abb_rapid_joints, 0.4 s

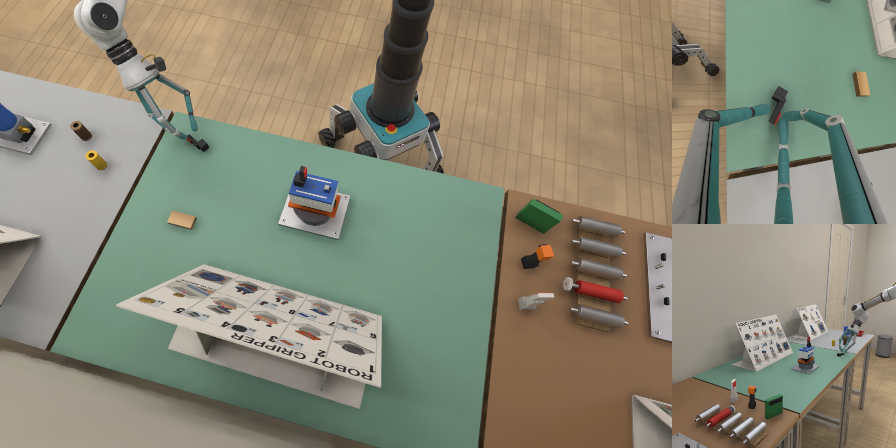R joints 87 125 -119 78 141 -51 -1, 106 -764 36, 54 16 -83, 29 -96 0, 16, tips 0 -31 199, 5 2 198, -5 2 198. Torso joints 412. Base. Camera 809 -721 875, -33 20 -92, 47 88 2
MoveAbsJ [87.1,124.6,-119.3,78.2,140.7,-51.4,-0.7], vmax, fine, tool0;
g_MoveTo 15.6;
Set_thumb [0.0,-31.1,199.3];
Set_index [5.3,2.1,198.4];
Set_middle [-5.3,2.3,198.3];
Set_torso [412.0];
Set_base [0.0,0.0,0.0];

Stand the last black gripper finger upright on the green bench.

MoveAbsJ [88.6,124.1,-120.9,77.0,140.8,-51.4,-1.4], vmax, fine, tool0;
g_MoveTo 12.2;
Set_thumb [0.0,-30.8,199.6];
Set_index [3.7,1.7,197.8];
Set_middle [-3.7,2.0,197.8];
